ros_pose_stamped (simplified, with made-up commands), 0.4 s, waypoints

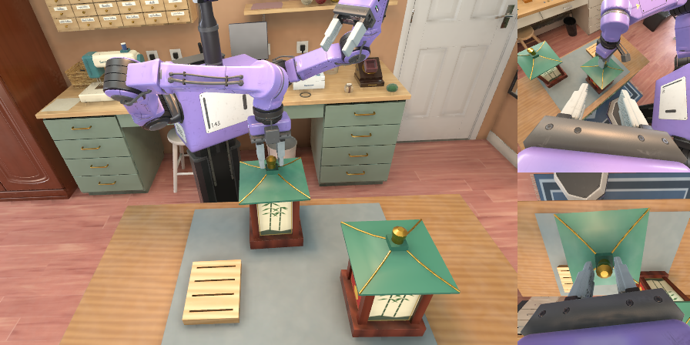R 487 -66 261, 1 0 -100, 37 93 0, 38. L 451 158 489, 12 -70 -71, -99 -17 0, 56. Base. Camera 1050 -403 733, -70 37 -61, 51 86 -7
right_pose: {position: {x: 0.4866, y: -0.0663, z: 0.2614}, orientation: {x: 0.190, y: 0.982, z: 0.001, w: 0.003}}
right_gripper: {position: 0.0377}
left_pose: {position: {x: 0.4508, y: 0.1584, z: 0.4888}, orientation: {x: 0.706, y: -0.596, z: 0.293, w: 0.247}}
left_gripper: {position: 0.0562}
base: {forward: 0.0000, left: 0.0000, turn_left: 0.000}

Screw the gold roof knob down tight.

right_pose: {position: {x: 0.4865, y: -0.0659, z: 0.2613}, orientation: {x: 0.189, y: 0.982, z: 0.001, w: 0.000}}
right_gripper: {position: 0.0187}
left_pose: {position: {x: 0.4507, y: 0.1583, z: 0.4888}, orientation: {x: 0.706, y: -0.596, z: 0.293, w: 0.247}}
